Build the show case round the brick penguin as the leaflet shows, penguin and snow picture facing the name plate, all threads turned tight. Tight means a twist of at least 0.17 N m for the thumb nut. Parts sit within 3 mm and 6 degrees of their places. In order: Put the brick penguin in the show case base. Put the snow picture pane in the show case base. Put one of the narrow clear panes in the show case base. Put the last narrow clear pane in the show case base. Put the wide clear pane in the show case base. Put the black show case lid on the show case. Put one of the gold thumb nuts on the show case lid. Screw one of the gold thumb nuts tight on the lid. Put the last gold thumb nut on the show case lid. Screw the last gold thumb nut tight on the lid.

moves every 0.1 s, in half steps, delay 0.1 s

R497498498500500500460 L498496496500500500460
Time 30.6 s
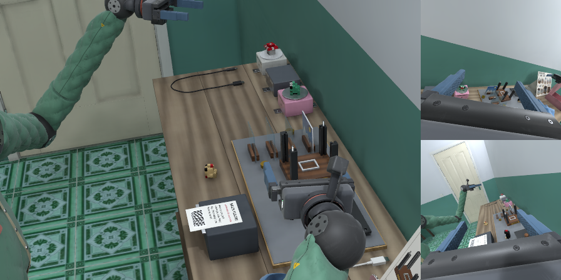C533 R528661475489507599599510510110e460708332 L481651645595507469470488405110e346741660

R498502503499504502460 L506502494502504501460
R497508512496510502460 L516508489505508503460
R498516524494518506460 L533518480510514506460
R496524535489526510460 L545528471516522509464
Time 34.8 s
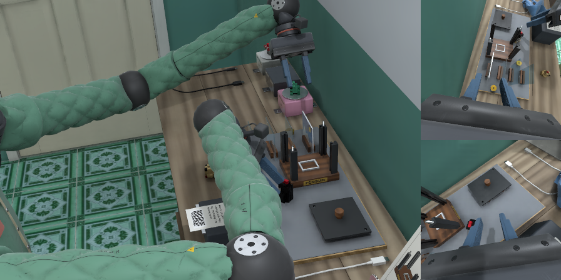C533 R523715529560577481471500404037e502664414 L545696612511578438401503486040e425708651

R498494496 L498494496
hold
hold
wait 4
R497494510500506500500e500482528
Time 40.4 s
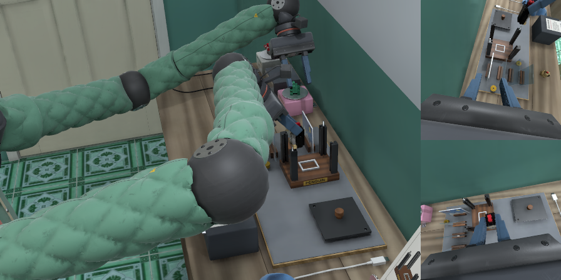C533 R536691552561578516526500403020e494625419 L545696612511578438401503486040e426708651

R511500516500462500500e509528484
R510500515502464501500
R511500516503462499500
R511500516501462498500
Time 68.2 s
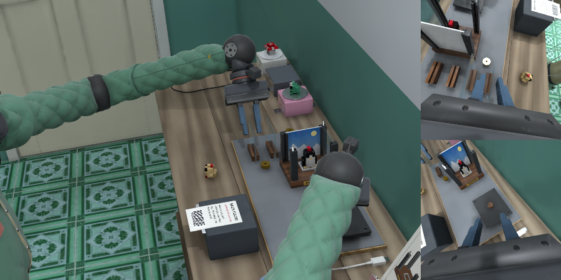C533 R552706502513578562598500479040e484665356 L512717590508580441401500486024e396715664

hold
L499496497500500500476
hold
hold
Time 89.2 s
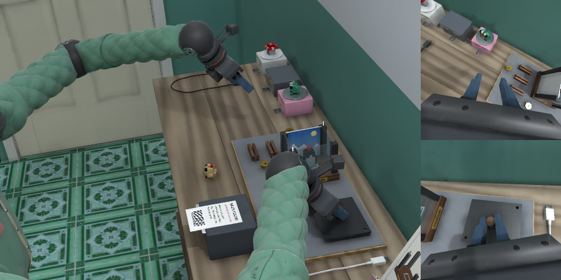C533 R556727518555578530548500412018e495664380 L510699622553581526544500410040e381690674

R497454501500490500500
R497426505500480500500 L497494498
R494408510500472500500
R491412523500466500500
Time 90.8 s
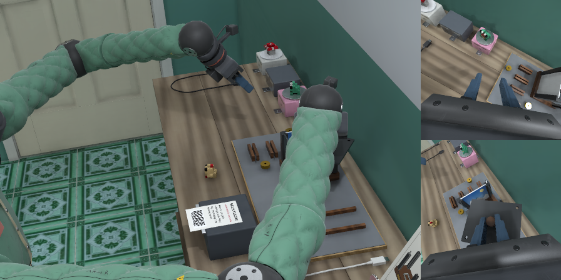C533 R549698550508578562599500487018e499662398 L510698622553581526544500410040e381690675

R486492552501462498500
R486492547502462501500
R485494542502462501500
R488494532501464498500
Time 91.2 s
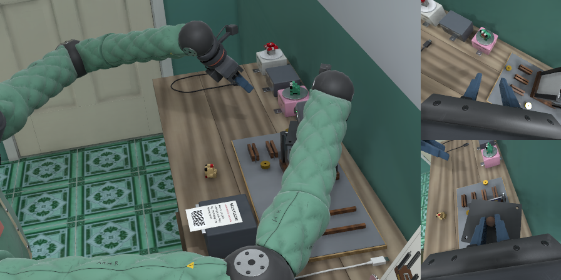C533 R546697562489578562599500517018e502668412 L510698622553581526544500410040e381690675

R489498523500464500500
R490502508500468500500
R493502500500472500500
R496504495500482500500
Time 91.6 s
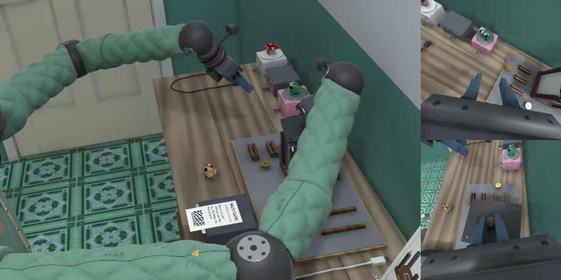C533 R544697568473577557591500542018e502672424 L510698622553581526544500410040e381690674

R497508498500492500500
hold
hold
hold
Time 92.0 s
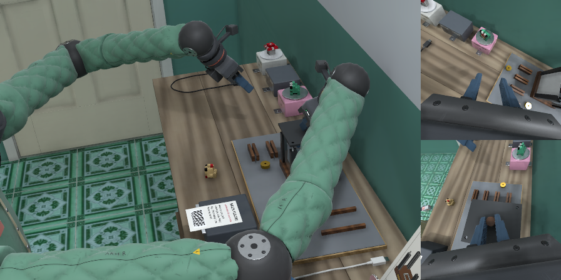C533 R544699568468577555587500550018e502673426 L510698622553581526544500410040e381690674

hold
hold
R498498496500498500500
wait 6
R498496499
R497498501
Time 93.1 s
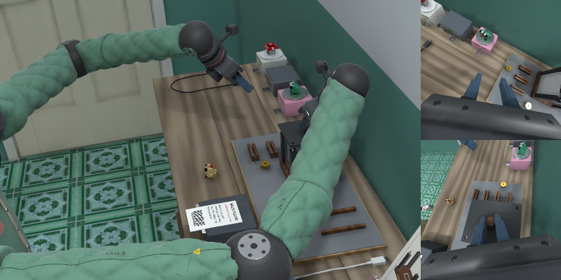C533 R544699568468578554586500551018e502673426 L510698622553581526544500410040e381690675

R497500501
R498502499
R498502496
R498504496
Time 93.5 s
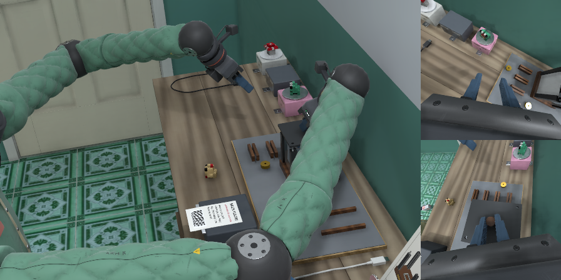C533 R544700568468578554586500551018e502674427 L510698622553581526544500410040e381690675

R499506497
R499508497
R499508497
R497506498
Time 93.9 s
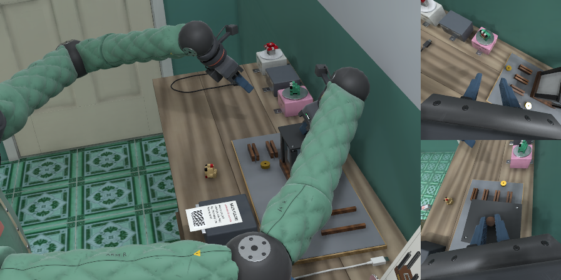C533 R544702568468578554586500551018e502675427 L510698622553581526544500410040e381690675

R497502498
hold
R499498497
hold
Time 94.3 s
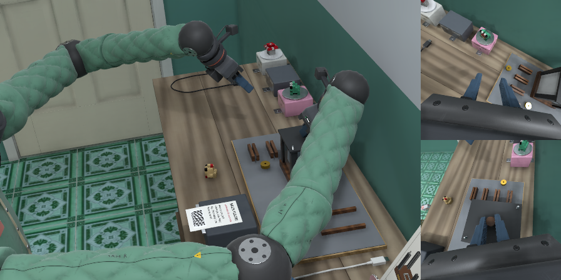C533 R544704568468577554586500551018e502676426 L510698622553581526544500410040e381690675

hold
R497498498500500500518
hold
hold
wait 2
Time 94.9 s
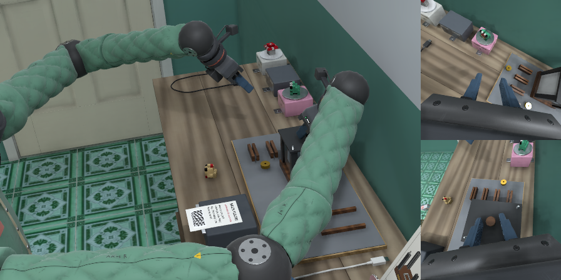C533 R544704568468578554586500551036e502676426 L510698622553581526544500410040e381690674

hold
R502478492500502500500e500490512 L507502495497502505500
R505464484501506498500 L518512492496504511500
R503462483503518499500 L532524484492506521500
R495472488503530499464 L543530481491508527500
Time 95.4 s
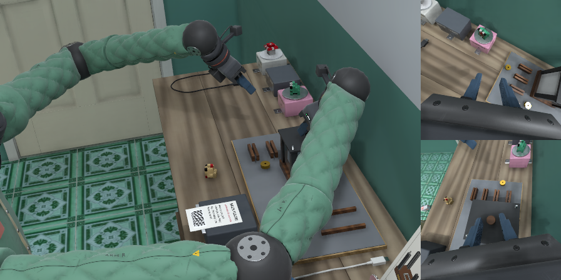C533 R544700566469578555587500549036e502673424 L512700621550583524543500410040e385692673

R493484492503534499500 L548534482489510531500
R489492496503536499500 L548534482488510532500
R488498497503538499500 L550536483488510532500
R488498497504538500500 L548534482489510531500
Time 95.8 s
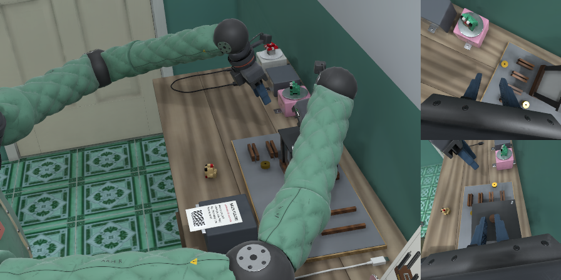C533 R543697565484577562597499526007e502669415 L523708617531594514536502407040e401697667

R488500497504538500500 L548534482487510530500
R488502497503536499500 L543538481488510528500e575500458
R489502496503536499500 L536540486491508523500e557482471
R488500497504538498500 L526538492494504518500e543478479
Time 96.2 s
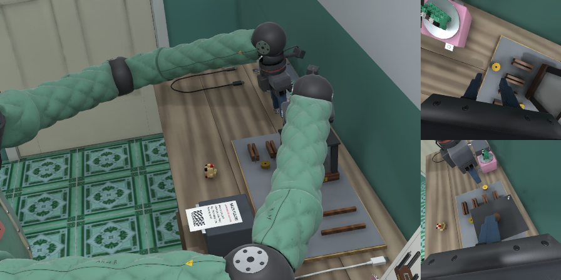C533 R541698565503575566600499498000e501663408 L533717614508600503528501404040e417699659

R489502496503538499500 L513530494497502510500e527490486
R489500496503538499500 L505520496e517496491
R489504496503538499500 L499510497e511504493
R487504495503538499500 Le511504493
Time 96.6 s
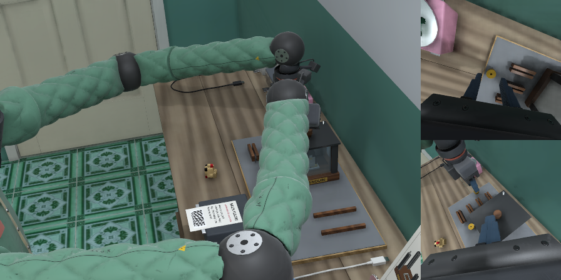C533 R539699565522573564595498470000e500654406 L537725612500600500526500403040e422695657

R488502493504538500500
R488504493503538499500
R487502495503538499500
R487502495503534499500 L498496499
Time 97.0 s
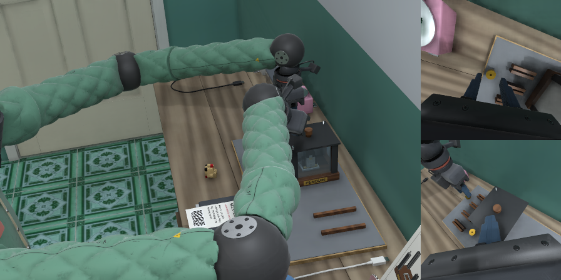C533 R537701564540572557583499444000e499649407 L538725612500600500526500403040e422695657

R490504494503530499500
R491502495503524499500
R493500496500516500500
R493498496500510500500
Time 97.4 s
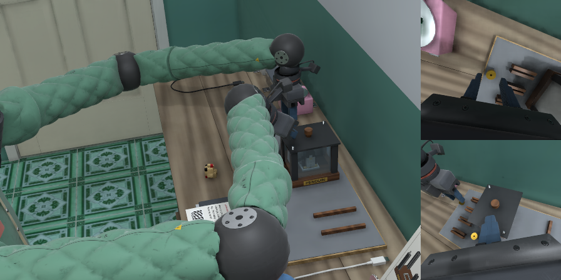C533 R535702563552571548568500427000e500649411 L538725613500600500526500403040e422695657

hold
hold
hold
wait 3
R499500497 L498506499500498500500
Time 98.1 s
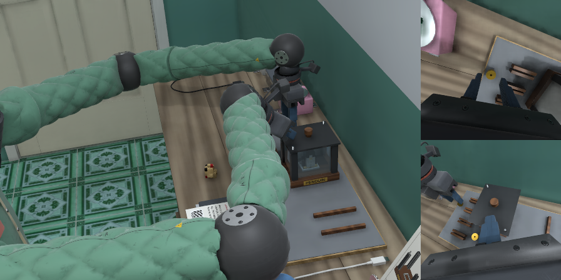C533 R534702563554571546565500424000e500649412 L538725612500600500526500403040e422695657

R498504496 L499516497
R498506496 L499522497500496500500
R498504499 L499524497
R498504499 L498520499
